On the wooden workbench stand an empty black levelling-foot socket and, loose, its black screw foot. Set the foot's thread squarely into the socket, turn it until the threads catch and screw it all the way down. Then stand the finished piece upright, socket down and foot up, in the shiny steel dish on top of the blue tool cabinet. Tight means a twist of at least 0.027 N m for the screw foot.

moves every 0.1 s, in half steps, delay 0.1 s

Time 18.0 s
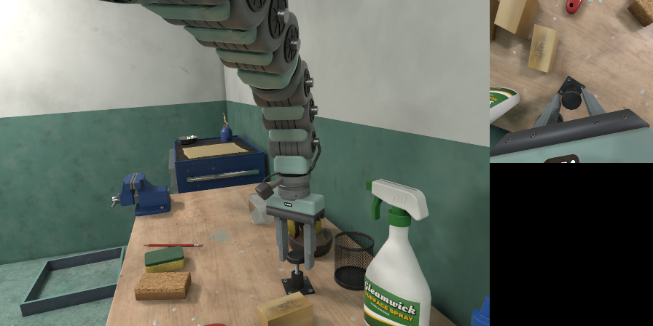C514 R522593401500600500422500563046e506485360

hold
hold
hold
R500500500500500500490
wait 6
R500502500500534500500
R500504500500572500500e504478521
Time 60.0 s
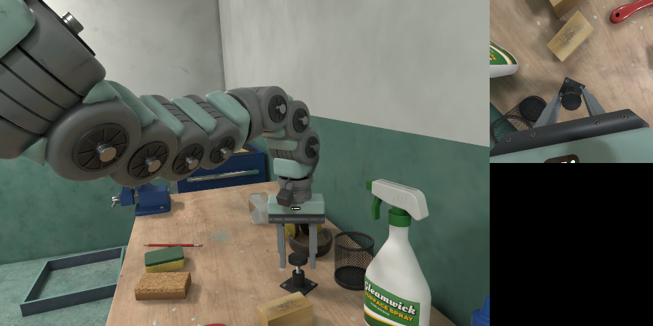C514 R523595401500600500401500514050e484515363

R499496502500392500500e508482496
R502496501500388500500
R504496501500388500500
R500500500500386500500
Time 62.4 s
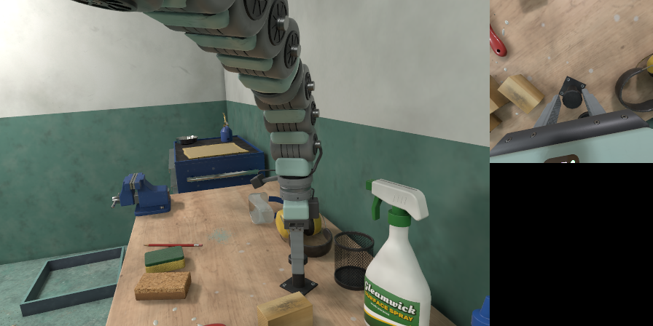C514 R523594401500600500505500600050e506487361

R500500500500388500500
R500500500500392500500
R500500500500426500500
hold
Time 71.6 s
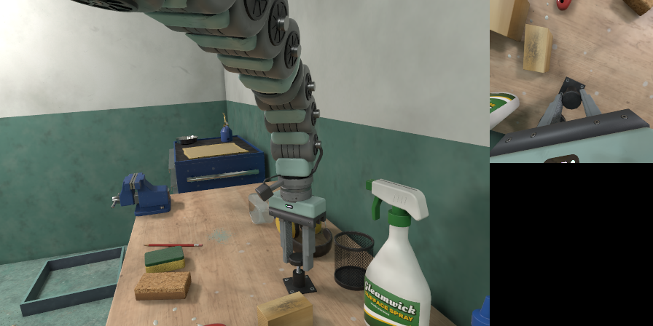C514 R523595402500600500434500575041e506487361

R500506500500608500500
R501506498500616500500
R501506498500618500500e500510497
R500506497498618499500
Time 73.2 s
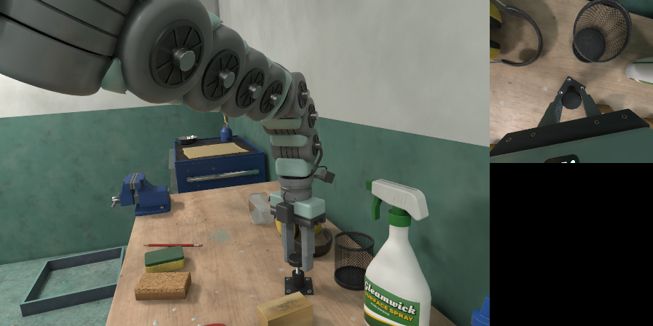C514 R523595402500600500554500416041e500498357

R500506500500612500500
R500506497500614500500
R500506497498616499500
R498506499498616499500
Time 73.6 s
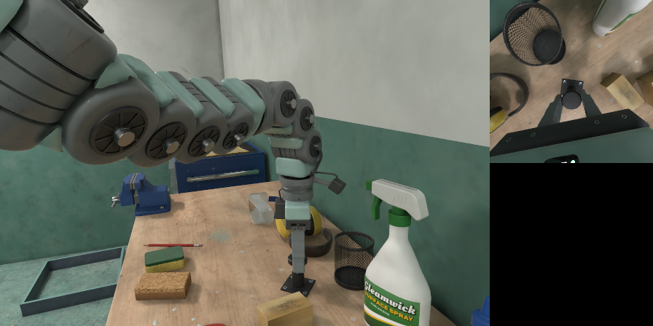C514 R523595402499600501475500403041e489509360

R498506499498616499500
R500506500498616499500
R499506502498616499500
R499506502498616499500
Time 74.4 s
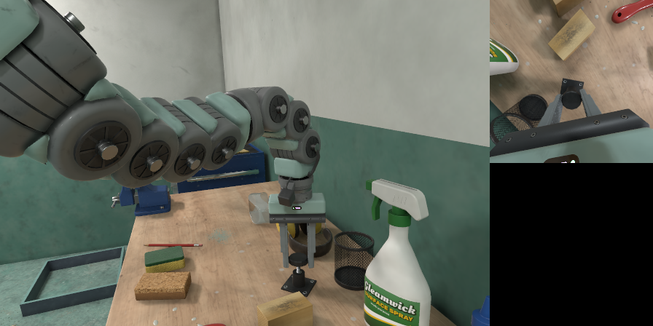C514 R523595402500600501401500516041e484515363

hold
R497504500
R499500502500496500500
R499500502500460500500
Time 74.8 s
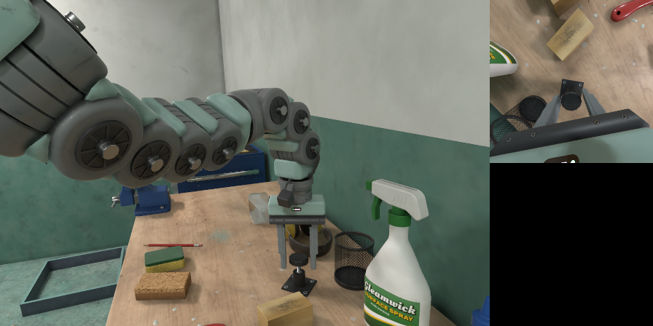C514 R523596402500600500401500515051e485515363

R500498500500418500500
R500496500500394500500
R502496501500388500500e510484497
R502496501500388500500
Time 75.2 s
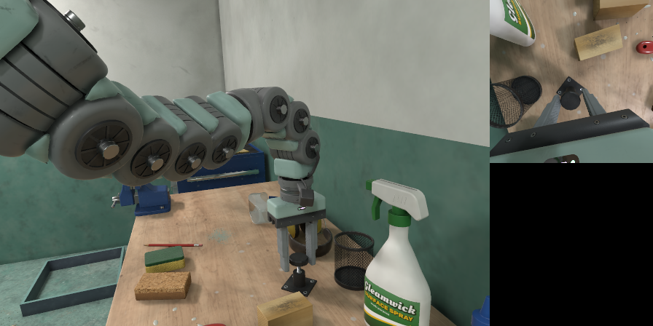C514 R523595402500600500409500459051e485515363

R503496500500388500500
R499498502500388500500
R500500500500390500500
R502498501500390500500
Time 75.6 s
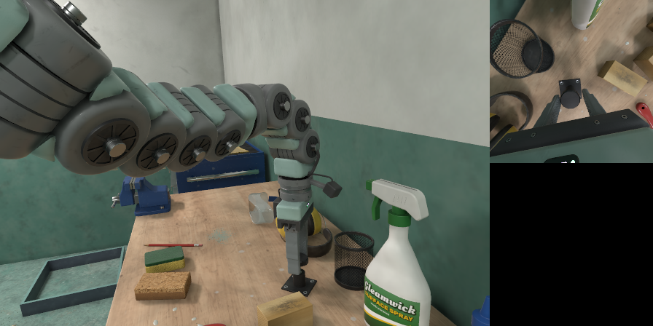C514 R523595402500600500467500405051e486511362

R500500500500388500500e542462479
R503498502502388501500
R501500498500390503500
R500500497500390500500
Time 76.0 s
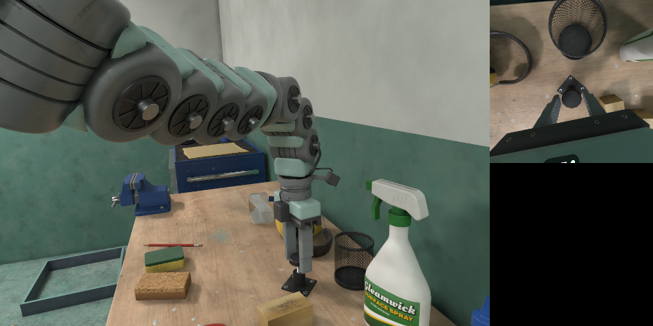C514 R524595402500600500546500411051e494504358

R498500499500390500500
R497500498500390503500
R500498500500390503500
R500498500502388501500
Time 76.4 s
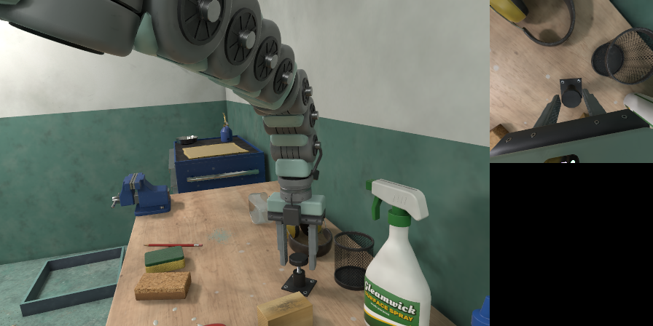C514 R523595402500600500596500471051e504493358

R499500502500388500500
R500500500500390500500
R502500501500390500500
R500500500500388500500
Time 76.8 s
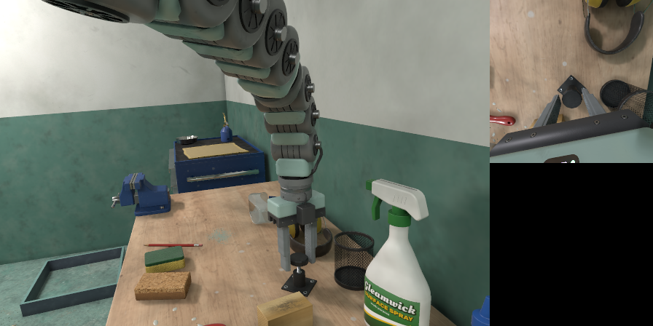C514 R523595402500600500587500548051e506489360

R497500500500388500500
R500500500500388500500
R500500500500388500500
R500500500500388500500
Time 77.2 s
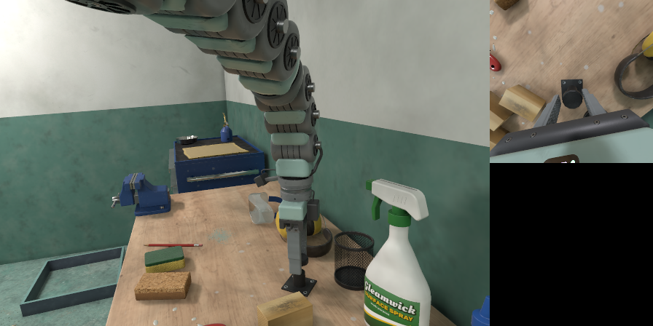C514 R523595402500600500525500597051e506488361

R500500500500394500500
R500500500500430500500
R500500500500472500500
R500500500500494500500
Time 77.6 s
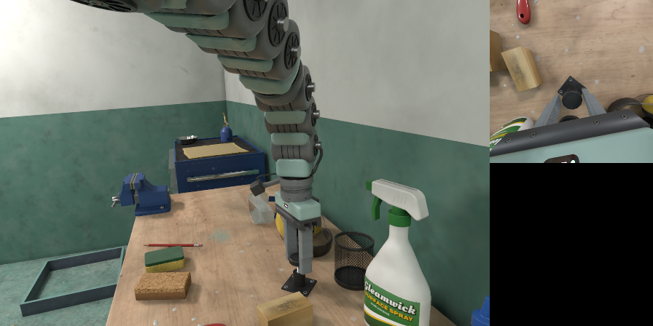C514 R523595402500600500465500594051e506487361

R502500501500500500482
hold
hold
hold
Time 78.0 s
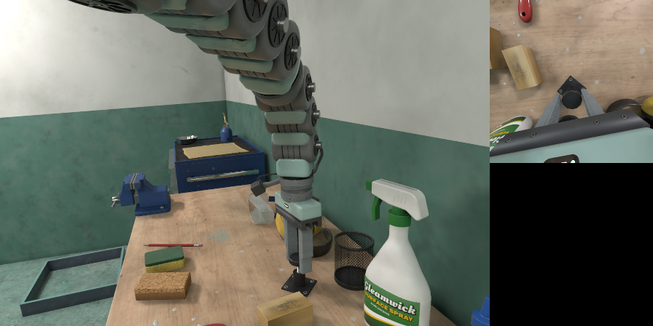C514 R523595402500600500464500593042e507488361

hold
hold
hold
R500500500500500500490
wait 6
R500502500500530500500
R498502499500564500500
R498504499500592500500
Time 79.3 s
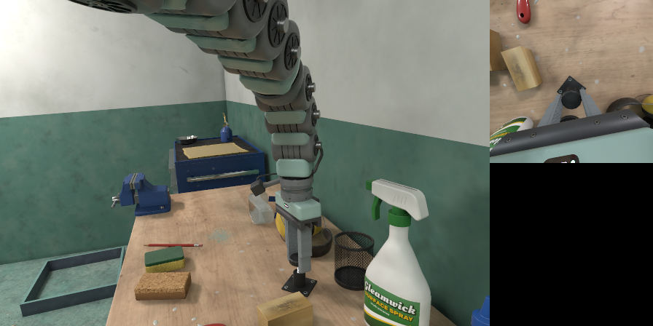C514 R523595402500600500472500596041e506488361

R498506499500606500500
R500506500500614500500e498514496
R498506499500616500500
R498506499500616500500
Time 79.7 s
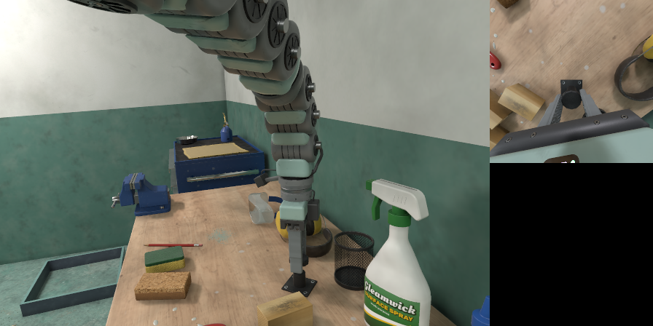C514 R523595402500600500552500586041e506489360

R498506499500616500500
R498506499500616500500
R498506499500616500500e492520491
R498506499500616500500
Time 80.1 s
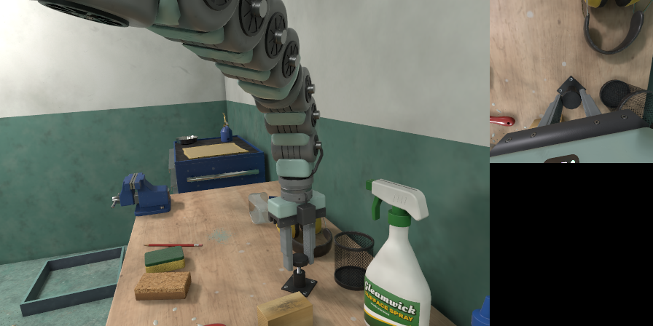C514 R523595402500600500596500530041e506490360

R498506499500618500500
R498506499500616500500e480536490
R498506499500616500500
R500504500500614500500
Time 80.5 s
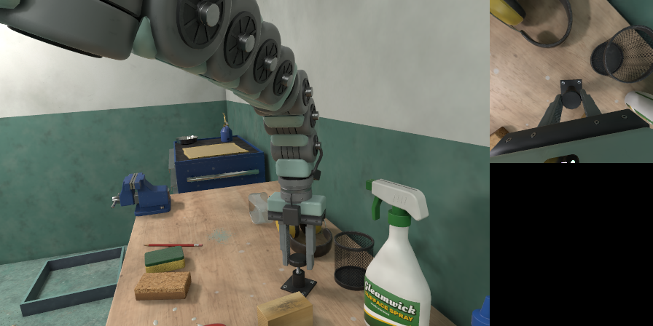C514 R523595402500600500586500449041e503495358

R502504501500612500500e445558508
R500504500500612500500
R498506496500612500500
R501506496498612499500
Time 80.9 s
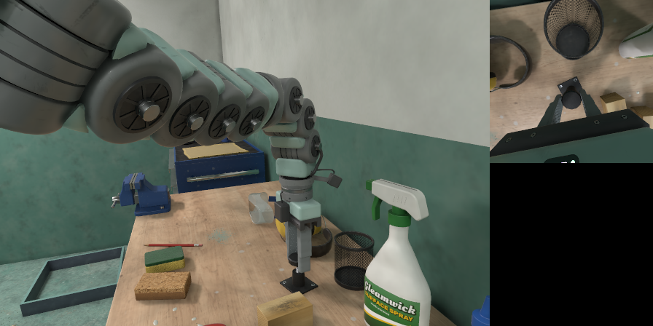C514 R523595403499600501522501402041e493506359

R501506496498614499500
R501506498498616499500
R501506498498616499500
R501506498498614499500
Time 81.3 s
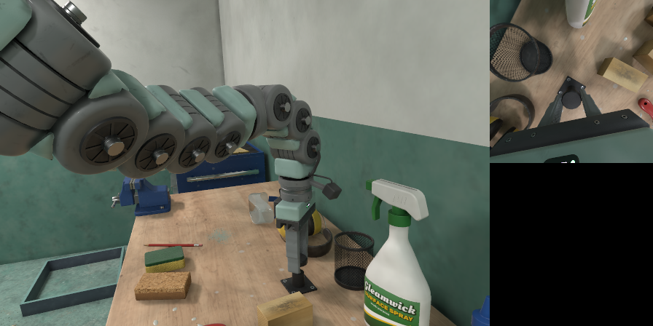C514 R523595402500600501443500418041e486513362

R498506499500614500500
R500506500500616500500
R500506500499614502510
R500506500499578502500
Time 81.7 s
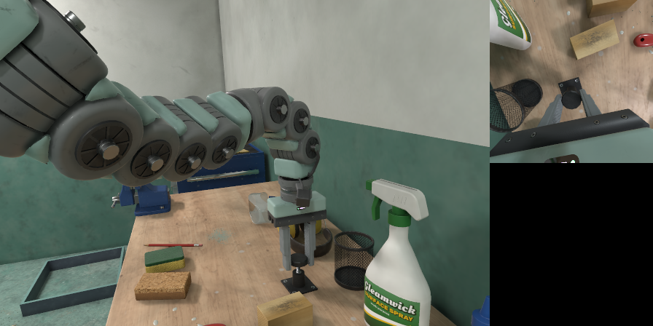C514 R523595402500600501401500486041e485515363

R498506499500534500500
hold
R501500498500496500500
R503498500500462500500
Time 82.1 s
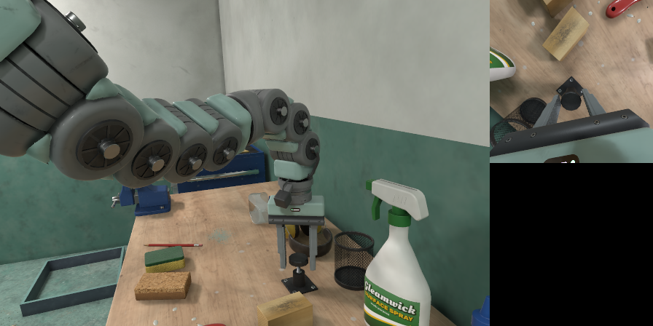C514 R523596402500600500402500522051e485516363

R500498500500420500500
R500496500500394500500
R500494500500386500500
R502496501500386500500e507486498
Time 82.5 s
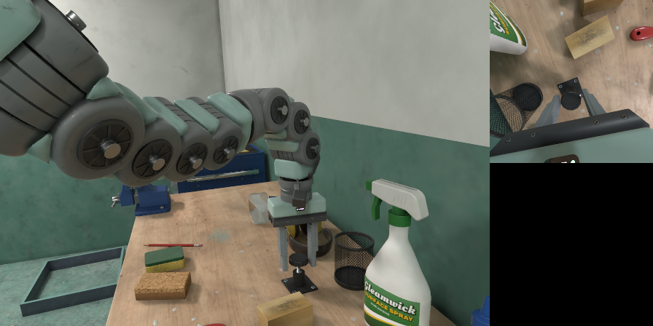C514 R523596402500600500403500474051e485515363

R499500502500386500500
R503498500500386500500
R500500500500386500500e512484494
R500500500500386500500
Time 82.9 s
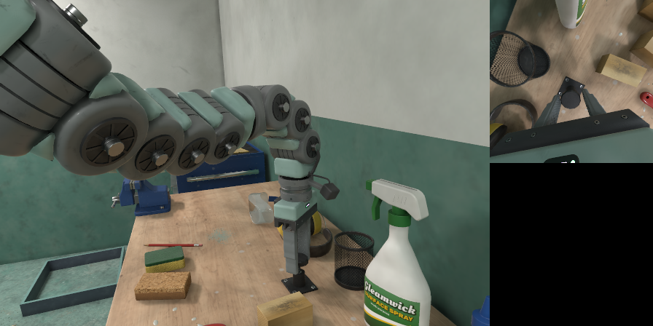C514 R523595402500600500453500412051e486513362

R501498498500386500500e528470484
R500498500502386501500
R503498502502386501500
R497500500500386500500
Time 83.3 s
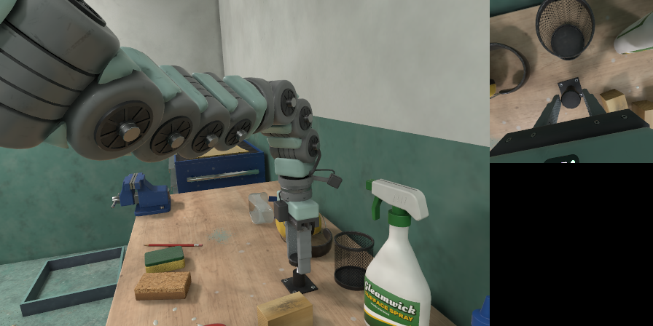C514 R524595402500600500534500406051e492507359

R501500498500388500500
R498500496500388503500
R500498500500388503500
R500498500502388501500
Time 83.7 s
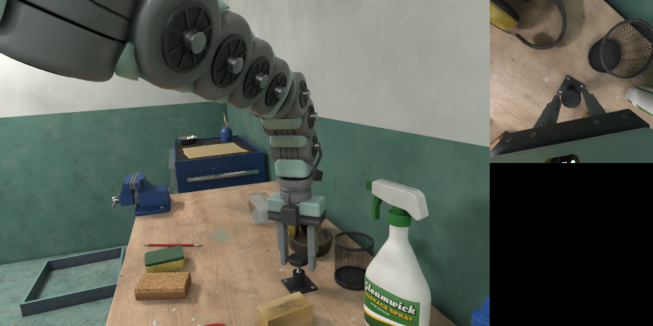C514 R523595402500600500592500461051e503495358

R499500502502386501500
R500500500500386500500
R500500503500386500500
R502500501500386500500
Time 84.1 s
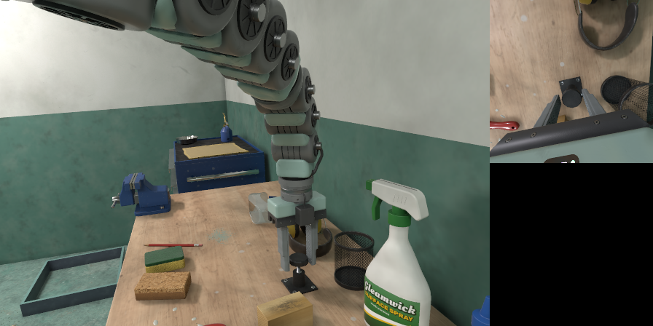C514 R523595402500600500592500540051e506490360

R498500499500386500500
R498500499500386500500
R500500500500386500500
R499500502500388500500
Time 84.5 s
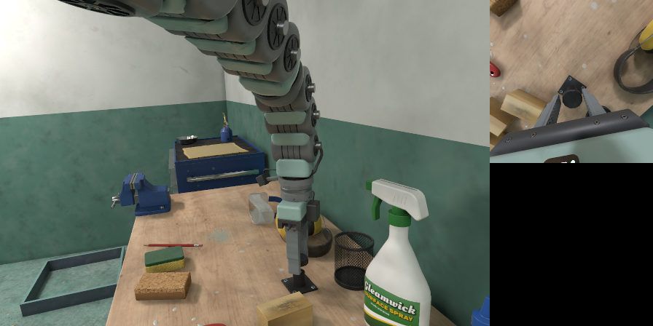C514 R523595402500600500533500595051e506488361

R500498500500386500500
R500498500500386500500
R502500501500390500500
R500500500500424500500
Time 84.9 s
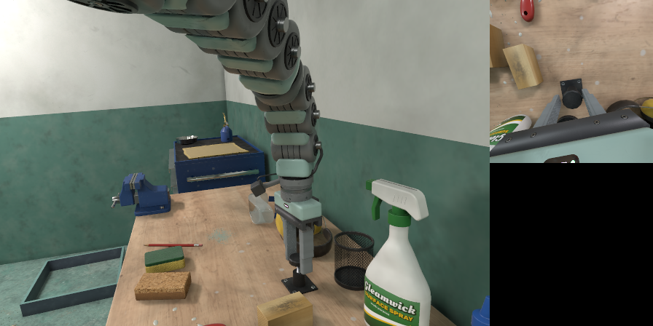C514 R523595402500600500453500588051e507487361

R500500500500466500500
hold
R499500502500500500483
R500500500
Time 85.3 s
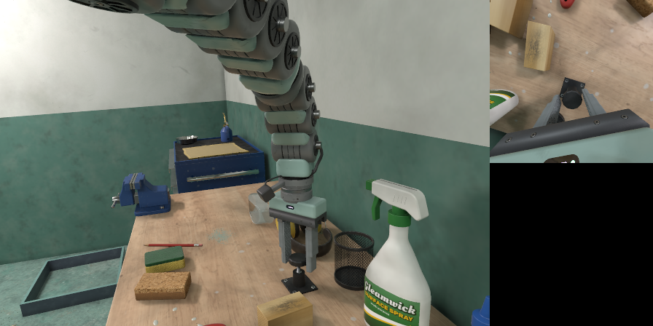C514 R523595402500600500426500567051e507487361

R500500500
hold
hold
hold
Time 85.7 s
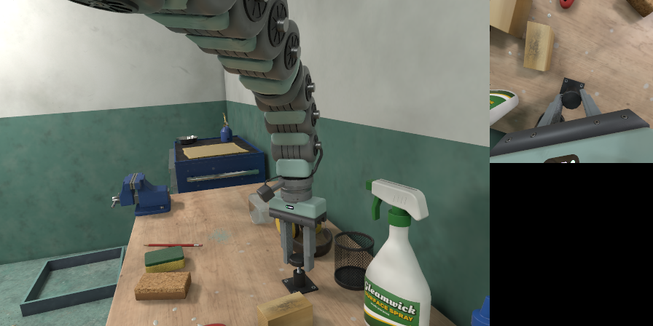C514 R523595402500600500426500567041e506487361

hold
R500500500500500500490
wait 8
R500502500500534500500
R500504500500572500500
R500504500500598500500
R500506500500610500500
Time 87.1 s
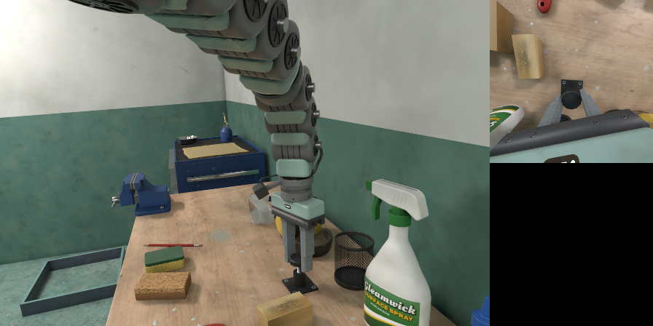C514 R523595402500600500452500588041e506487361

R500506500500616500500e497512495
R501506498500616500500
R500506497500616500500
R500506497500616500500
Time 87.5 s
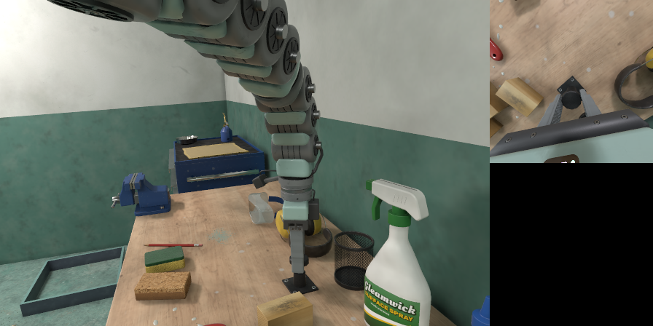C514 R523595402500600500531500595041e506489361

R500506497500618500500
R500506497500618500500
R497506498500618500500e493518492
R497506498500616500500
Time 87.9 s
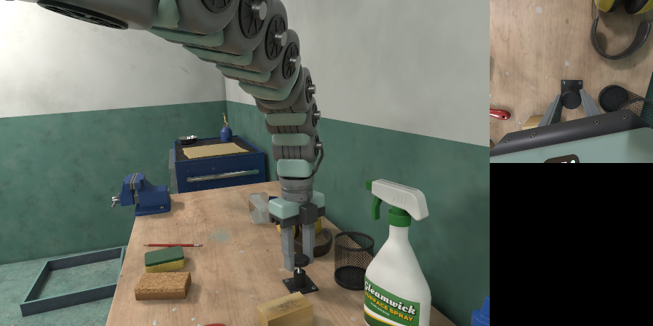C514 R524595402500600500592500540041e506490360

R498506499500616500500
R500506497500618500500e483536489
R498506499500618500500
R500506500500618500500e460554496
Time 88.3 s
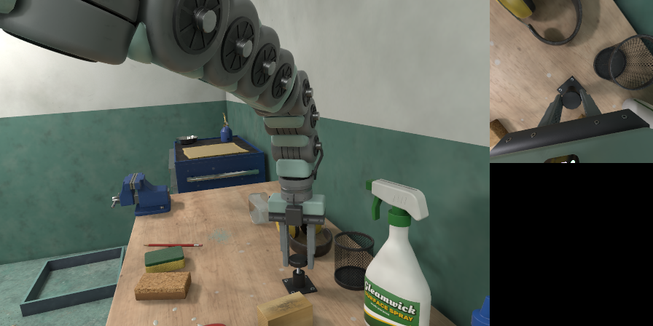C514 R523595402500600500591500459041e503495358

R500506503500614500500
R498506499500614500500
R498506496498614499500
R499508494497616500500
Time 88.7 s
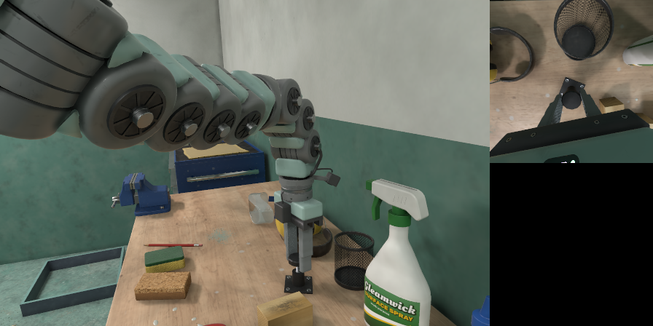C514 R523595402500600501532501405041e493505359

R500506497497616500500
R501506498498618499500
R500506497498616499500
R500506497498616499500
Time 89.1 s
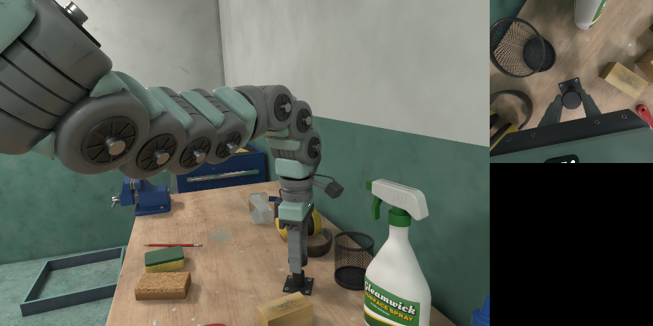C514 R523595402500600501451500413041e486513362

R500506500500616500500
R500506500500618500500
R501506498499618502500
R500506497499612502510
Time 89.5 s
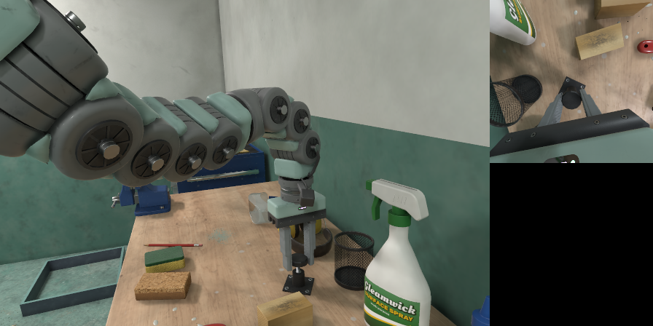C514 R523595402500600501403501478041e485515363

R500506497499574502500
R500506497499532502500
hold
hold
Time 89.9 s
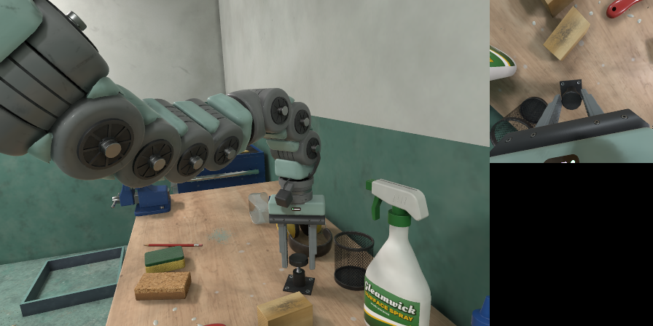C514 R523596402500600500402500522050e485516363

R500500500
R500500500500494500500
R500498500500458500500
R500496500500416500500
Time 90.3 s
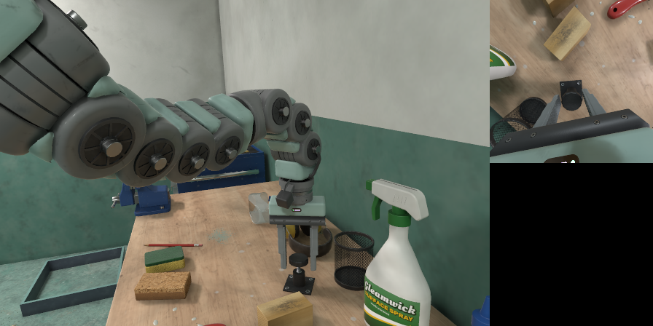C514 R523596402500600500401500517051e485516363

R500496500500392500500
R500498500500386500500
R502498501501386498500e502488497
R502498501501386498500
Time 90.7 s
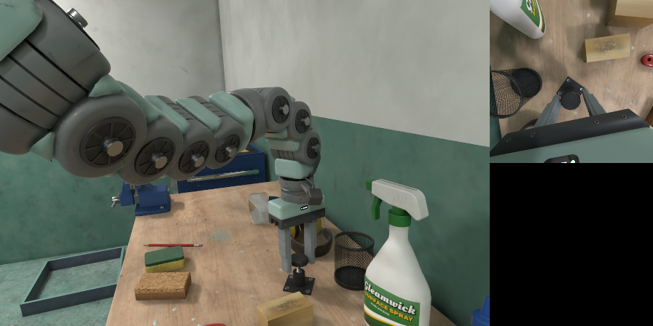C514 R523596402500600500417500444051e485515363

R502498501500386500500
R500500500500386500500
R500500500500388500500
R500500500500388500500
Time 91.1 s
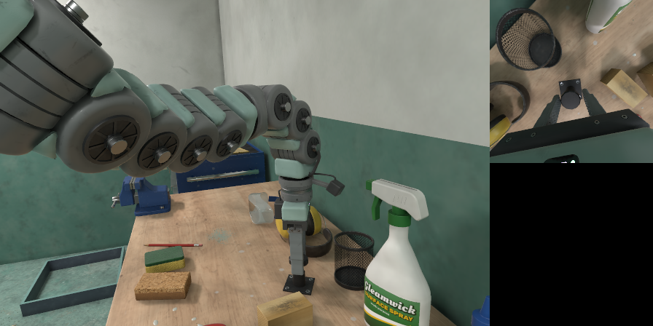C514 R523596402500600500485500401051e486512362

R502498501500386500500e531468483
R500498500500386500500
R499498502500386500500
R497500500500386503500
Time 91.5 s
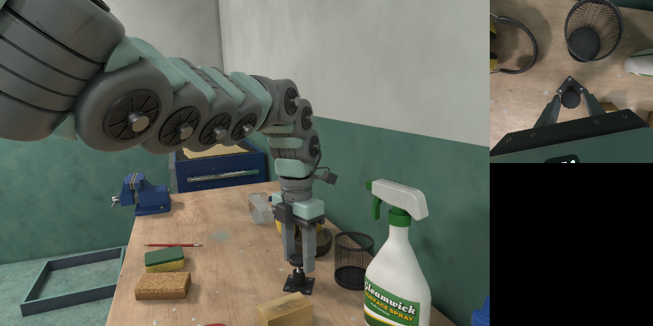C514 R523595402501600500562499422051e492506359

R501502496500386503500
R501500498500388503500
R497500500502388501500
R499498502502388501500
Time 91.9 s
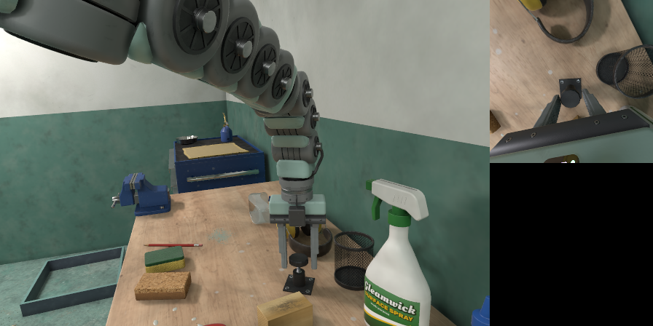C514 R523596402500600499600500492051e503495358

R501498498500386500500
R499498502500386500500
R500500503500386500500
R500500500500386500500
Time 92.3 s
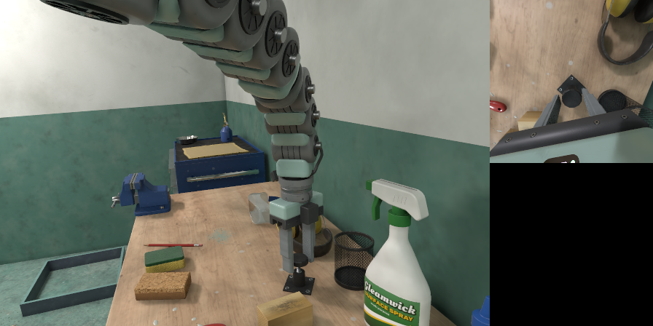C514 R524595402500600500566500575051e506489361

R497500500500386500500
R498500499500386500500
R500500500500386500500
R502500501500386500500
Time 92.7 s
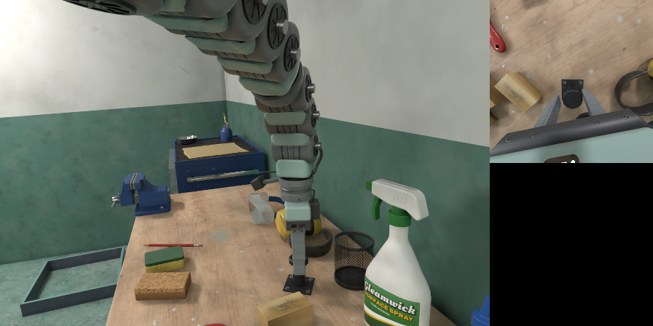C514 R523595402500600500500500600051e506488361

R500500503500386500500
R499500502500392500500
R501500498500428500500
R501500498
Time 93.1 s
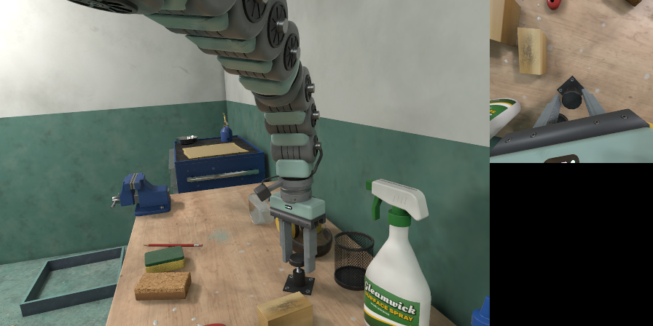C514 R523596402500600500430500572051e506488362

R500500500500494500500
R500500500500500500482
hold
hold
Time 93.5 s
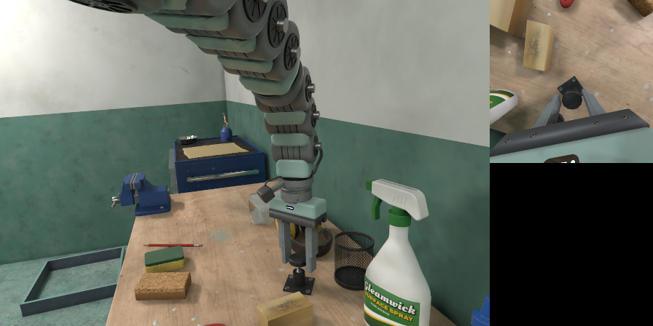C514 R523596402500600500426500567051e506488362

hold
hold
hold
hold
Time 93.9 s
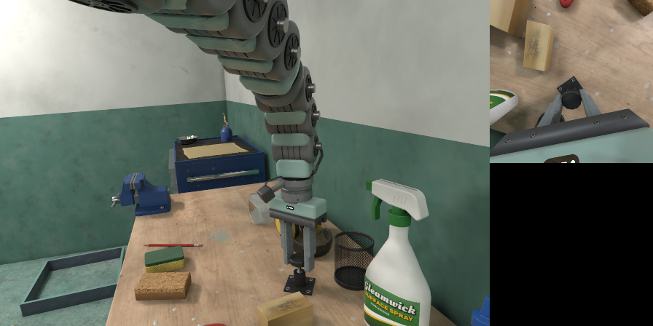C514 R524596402500600500426500567041e507488361

hold
R500502500500534500500
R500502500500572500500
R500504500500598500500
R500506500500610500500
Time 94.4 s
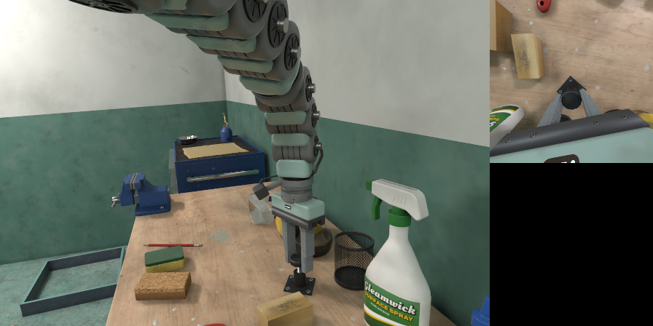C514 R523596402500600500452500588041e507488362

R500506500500614500500e498514496
R501506498500616500500
R500506497500618500500
R500506497500618500500
